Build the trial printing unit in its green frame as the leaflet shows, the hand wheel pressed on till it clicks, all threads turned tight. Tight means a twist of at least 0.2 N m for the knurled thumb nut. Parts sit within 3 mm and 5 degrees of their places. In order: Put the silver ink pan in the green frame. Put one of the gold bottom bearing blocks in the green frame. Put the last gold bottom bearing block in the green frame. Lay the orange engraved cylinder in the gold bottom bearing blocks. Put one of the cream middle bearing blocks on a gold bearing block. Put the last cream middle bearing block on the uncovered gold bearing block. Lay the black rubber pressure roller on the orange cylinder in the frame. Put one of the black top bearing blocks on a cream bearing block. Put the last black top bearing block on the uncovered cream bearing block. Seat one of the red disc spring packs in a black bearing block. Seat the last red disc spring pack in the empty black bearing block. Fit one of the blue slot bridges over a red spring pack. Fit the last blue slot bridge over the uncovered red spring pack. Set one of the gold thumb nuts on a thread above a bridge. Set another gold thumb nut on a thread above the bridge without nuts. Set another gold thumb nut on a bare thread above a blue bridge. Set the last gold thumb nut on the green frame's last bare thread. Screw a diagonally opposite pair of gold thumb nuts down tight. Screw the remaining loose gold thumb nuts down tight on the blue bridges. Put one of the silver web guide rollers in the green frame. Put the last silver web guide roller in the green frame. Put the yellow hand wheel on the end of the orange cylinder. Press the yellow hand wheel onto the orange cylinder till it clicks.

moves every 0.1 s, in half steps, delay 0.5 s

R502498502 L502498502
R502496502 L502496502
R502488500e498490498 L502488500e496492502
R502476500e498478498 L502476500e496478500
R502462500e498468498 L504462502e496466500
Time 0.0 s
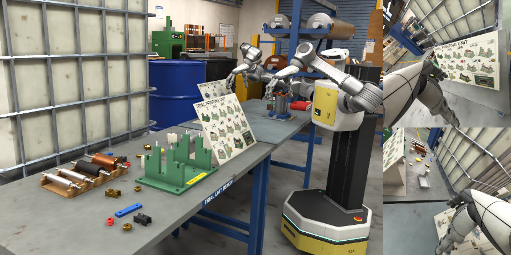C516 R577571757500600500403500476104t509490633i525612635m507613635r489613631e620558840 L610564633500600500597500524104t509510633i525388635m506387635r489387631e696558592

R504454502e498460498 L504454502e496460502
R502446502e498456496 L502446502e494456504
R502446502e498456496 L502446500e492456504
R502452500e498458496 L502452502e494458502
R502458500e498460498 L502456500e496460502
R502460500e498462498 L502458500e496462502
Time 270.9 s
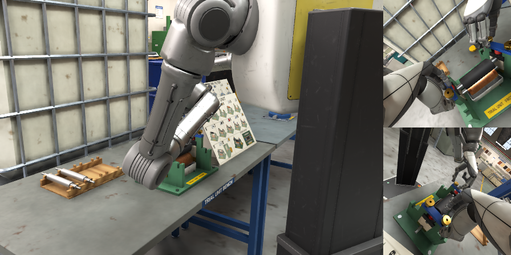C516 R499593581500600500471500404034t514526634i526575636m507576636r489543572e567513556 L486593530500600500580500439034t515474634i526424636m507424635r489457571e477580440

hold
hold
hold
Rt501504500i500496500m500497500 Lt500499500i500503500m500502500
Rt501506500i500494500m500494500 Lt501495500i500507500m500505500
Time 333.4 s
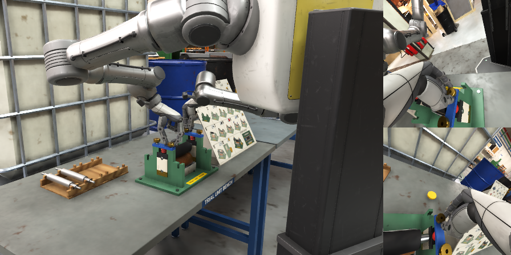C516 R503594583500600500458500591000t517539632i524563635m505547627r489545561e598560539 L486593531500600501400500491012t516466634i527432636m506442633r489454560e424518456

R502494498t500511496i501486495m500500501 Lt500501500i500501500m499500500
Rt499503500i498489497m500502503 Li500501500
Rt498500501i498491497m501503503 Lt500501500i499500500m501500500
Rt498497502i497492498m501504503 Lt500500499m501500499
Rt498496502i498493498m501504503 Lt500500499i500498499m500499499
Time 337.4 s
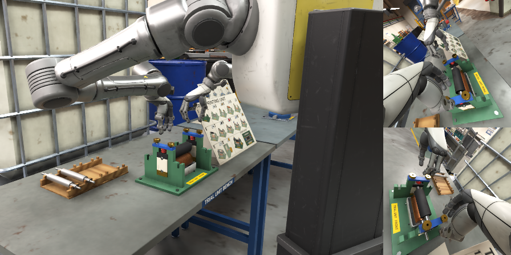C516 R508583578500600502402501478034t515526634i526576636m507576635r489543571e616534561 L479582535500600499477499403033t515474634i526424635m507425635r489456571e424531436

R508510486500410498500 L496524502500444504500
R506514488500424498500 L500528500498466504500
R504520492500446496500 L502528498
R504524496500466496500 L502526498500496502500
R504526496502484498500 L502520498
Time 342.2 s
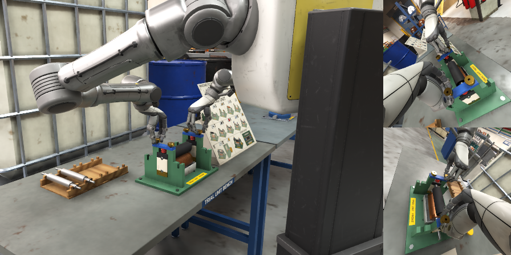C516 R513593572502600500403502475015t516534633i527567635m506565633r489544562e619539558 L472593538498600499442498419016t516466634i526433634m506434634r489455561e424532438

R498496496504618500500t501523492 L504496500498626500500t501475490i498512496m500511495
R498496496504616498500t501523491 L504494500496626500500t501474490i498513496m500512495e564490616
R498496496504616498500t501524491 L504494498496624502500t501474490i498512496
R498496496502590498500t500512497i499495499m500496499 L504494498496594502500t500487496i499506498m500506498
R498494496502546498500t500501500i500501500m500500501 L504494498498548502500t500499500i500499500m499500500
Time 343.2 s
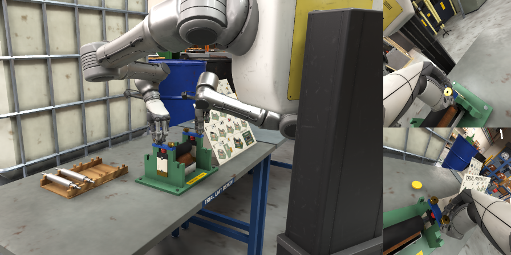C516 R513593572500600499501501600017t516533634i526567635m506566634r489547560e596570526 L472593539500600500446500584017t516466634i526433635m506433635r489454560e439519482

Rm500502499 Lt500501500
Rm500501499 Li500501500
Rr500499502 Lt500501500r500501502
R502498500500470500500i499501500m501501501r500498505e531492523 L502496498500472500500i499500500m500499500r500501505
R502496500500426500500m501502501r500497507 L502494498500426500500i499498500r500502508
R504494500500396502500m501502501r500498507 L502494498502394500500m501499500r500502507e452504430
R504494498500384502500r500499505 L500496498502384500500r500501505
R504496498498382502500e596442577 L500496498502384498500r500501504
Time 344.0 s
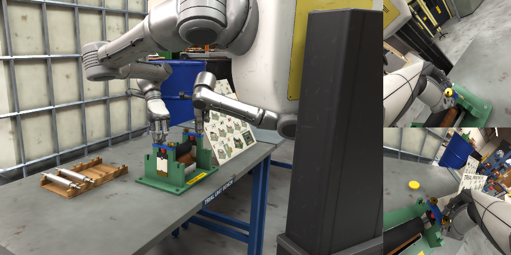C516 R513593572500600499503501600025t515529634i527571635m506570634r489547560e594570525 L472593539500600500449500586024t515470634i526429635m506430635r489454560e440518483

R504496498498382502500r500500502 L500498498502382498500m500499500
R504496500498384504500 L500498498502384498500
R504496500496386504500 L500498498504386498500
R504494502496388504500r500500501 L502498496504388498500e485532409
R504494502496390502500 L506498496504390498500e511584406
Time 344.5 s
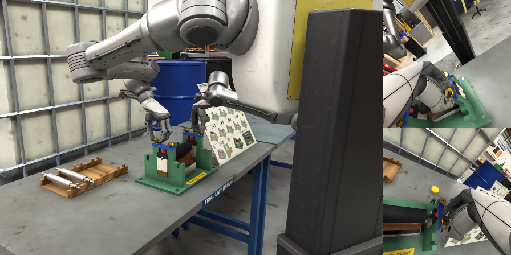C516 R513592572502600500443501582026t515529634i526572635m507572635r489543569e611565536 L472592539498600500408498539026t515470634i525428635m507429635r489456569e431519471

R502496502496388502500e437428544 L506498496504388498500e537618417
R500494500496386502500 L504498498506386500500
R500494498496384502500 L502498500506382502500
R500494498498382500500 L502498500504382502500
R500496496498382500500 L504500500502382502500
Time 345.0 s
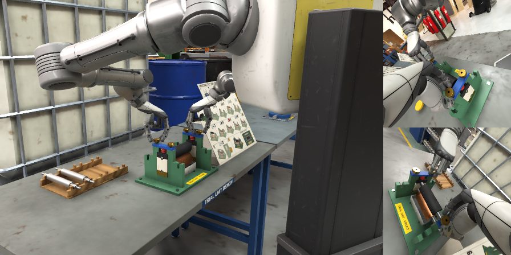C516 R513593572502600501400502494026t515529634i526572635m507572635r489543571e623543556 L472592539498600498418498443026t515470634i525428635m507428635r489457571e422521447

R500498496498382498500 L504502498502382504500
R502500498498404498500t500502500i500497500m500498500 L504502498502402504500t500501500i500501500m500502500
R502498498500446496500t501504501i500495500m500496501 L504500498500446504500i500503500m500504500
Lm500504500
Rt501504500i500496500m500496500 Lt500501500i500503500m500504500
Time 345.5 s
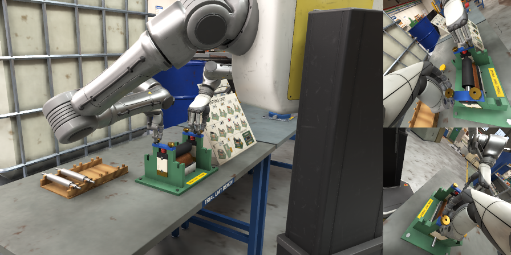C516 R513592572499600501452500413026t515529634i526572635m507572635r489543571e602529563 L472592539501600499505499400026t515470634i525428635m507428635r489457571e436551434

Rt500506498i499497499m500498499 Li500503500m500504500
R502498498500500500500t502519494i498491497m500493496r500500497 Li500503500
Rt503529489i498486495m499488494 Lt500498500i501500500m500501500
Rt503527490r500500497 Lt501485496i499506498m500506497r500500498
Rt502527490i498485495m499488495r500500497 Lt503470489i498513495m499513493r500500497
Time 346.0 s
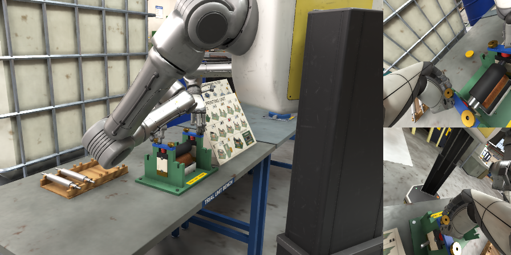C516 R513593572500600499515499401021t515531635i526569636m507569636r489543571e581524559 L472593539500600500564500424025t515471634i525430635m507431635r489457571e453566441

Rt502526490r500500497 Lt504465486i497516494m499517492r500500497
R504498496500522500500t502525491m500489496r500500497 L502498498500522500500t503467487m499516492r500500497
R504498496502568500500t502524491i498487495m500491496r500500497e567516518 L502498500500568500500t502473490i498513495m500514494r500500497e435452466
R504498498502608500500t502525491r500501497 L502498500500606500500t502472489i498514495r500500497
R504498498500624502500t502525491r500501497 L502496498500622498500t503468487i498515495m499515493r500500497
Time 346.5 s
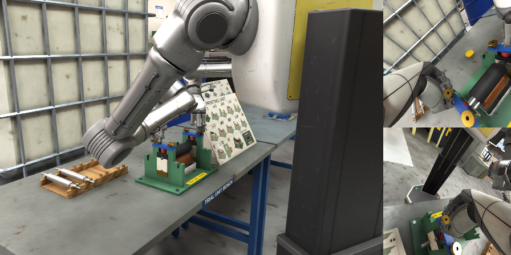C516 R513593572500600499514499401017t516534634i526568635m506567634r489543569e580524559 L472593539499600500564500423021t515470633i526433635m507433635r489457571e453566441

R504498498500626502500t502524491i497488496m500492497 L504496498500624498500t503466485i497516494m499516492r500499497
R504498498500626502500t502523491r500501498 L502498498500624498500t503466486m499517492r500499497
R504498498500624504500t502523492i497489496 L500498498500622496500t503468486i498515494m499516492r500499497
R504498498500620506500t501523492i498488496r500501499 L500498498498618496500t502469488m499515493r500499498
R502498496502616504500t501523492r499502499 L498498498498616498500t502471489i498514495m499514494e487426588
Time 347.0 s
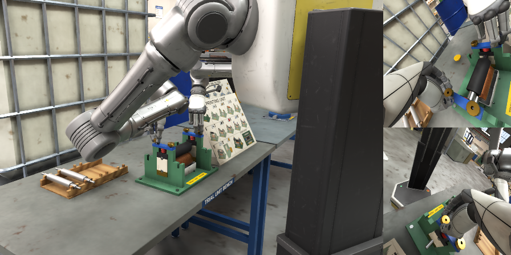C516 R513593572501600501474501404016t516533634i526566635m506566634r489544564e593527562 L472593539499600499528500404017t516467633i525434634m507435634r489457566e442558436

R500498496502620502500t501523492 L500496500498618498500t501473489i497513495r500498499
R500498496502624502500t501522492 L502496498498622496500t501474490
R500498496502626502500t501522492 L502496500498624498500t501474490
R498498498504626500500t501522492 L502496500498626498500t501475490
R498498498504626498500t501522492 L502496500496626500500t501475490
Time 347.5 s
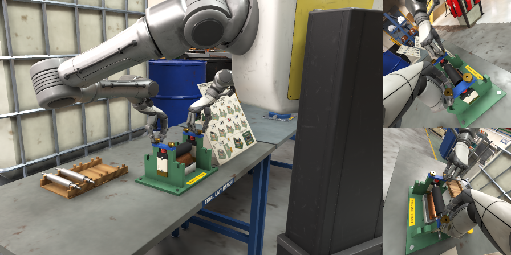C516 R513593572502600500402502479017t516534634i526567635m506566635r489545561e621538559 L472593539498600500429498430016t516467633i526434634m506435634r489455561e423527442

R500496498504612498500t501523492m500492497 L502496500496610502500t501475490e557486600
R500496496504568498500t501524492m500493497 L502496500498568502500t500474491m500514494
R500496496504526498500t501524492 Lt500475491
R500496498t501523492 Lt500475491
Rt501523492 Lt500475491
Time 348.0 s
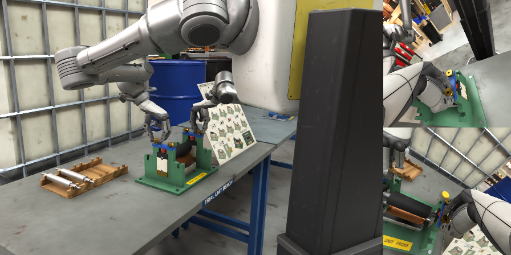C516 R513593572500600498435501576017t516533634i526567635m506566635r488547560e616561540 L472593539500600501404499529017t516466633i525434635m506434635r489453560e430522467

R500496500500500500500t500515496i498492498m500495498 Lt499485496i499508498m500508497
Rt500504499i500498499m500499499 Lt500496499i500502499m500502499
Rt500499500i500501500m500501500 Lt500501500i500499500m500499500
hold
Ri500501500m500501500 Lt500501500i499500500
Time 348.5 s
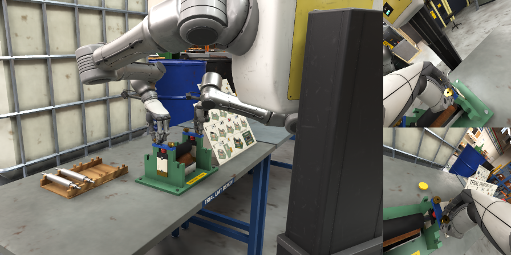C516 R513593572500600500482500598017t516534634i526567635m507566635r488547560e602567531 L472593539500600500431500572017t516467633i525434635m506434635r489453560e437520479

R502498498t500500499i500501500m500501500 Li499500500m500499500
Rt500498500i500503500m500504500 Lt500502500i500498500m500498500
Ri500503500
Rt500498500 Lm500499499
Rt500499500r500498504 Lm500499500r500501502
R502498498500486500500i500501500r500499505 L502498498500486500500m500498500r500502505
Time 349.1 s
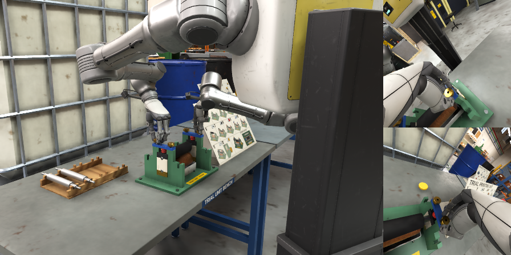C516 R513593572500600500482500598021t515531634i526568635m507568635r488547560e602567531 L472593539500600500431500572021t515469633i525431635m506432635r489453560e437520479

R502496500500440500500i499501500r501499506e555478538 L502496498500442500500i500499500r500503507
R502494500500398500500r501499506 L502494496500400500500t500500501m501498500r500502507
R504494498500378502500 L502494496502380500500r500501506
R504496496498374502500t500501500r500498504 L502496496502376500500e449506394
R504494498496374502500 L500498498502376500500
R504496500496376502500r500499502 L498500498502376498500r500500501
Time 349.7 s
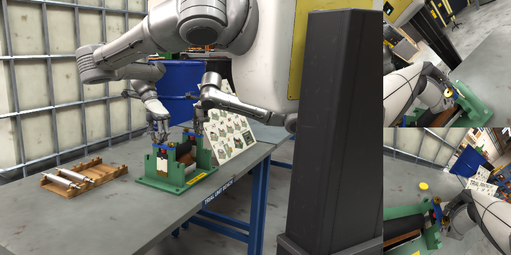C516 R513593572500600500479500598027t515529634i526571635m507572635r488545563e602567532 L472593539500600500428500570025t515470633i525429635m506430635r489455562e437520479

R504494502496382504500 L502500496504382498500e489548398
R502496504496386504500 L506496496506386498500e523604401
R502494502496382502500e427428540 L506498496506382500500
R500492498496378502500 L502498496504378500500e570634444
R500494496496374502500 L504498498504376502500
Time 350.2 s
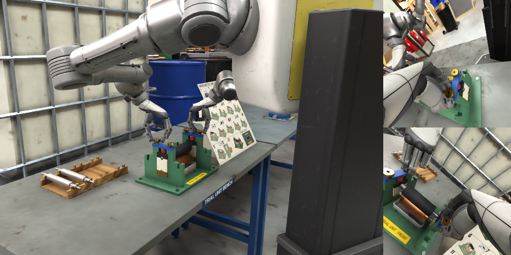C516 R513593571502600501406502534027t515529634i525572635m507572635r489543570e622551550 L472592539498600499402497479026t515470634i525428635m507428635r489457571e425521456

R500494498496374500500 L502500500504374502500
R500498498498374498500 L502502500504374504500
R500500496498382498500t500501500i500499500m500499500 L504502498502382504500t500498500m500501500
R500498496498424496500t501504500i500496500m500496500 L506500498500424504500t500499500i500504500m500505500
R502496496500468496500 L506500498500468504500
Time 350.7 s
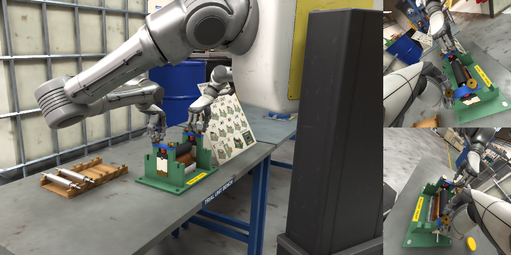C516 R513593572501600501424501435026t515529634i525572635m507572635r489543571e612530563 L472592539500600498470498405026t515471634i525428635m507428635r489457571e430543434

Rt501504500i500495500m500496500 Lm500505500
Rt500501500i500499500m500501500 L502498498t500499500m500501500
Rt501517495i499493498m500494497r500500498 Lt502484495i499506498m499506497r500500499
Rt504532487i498486495m499487494r500500497 Lt503474491i499510497m499511495r500500497
Rt505539482i497482493m499483492r500500497 Lt502478493i499508497m499509496
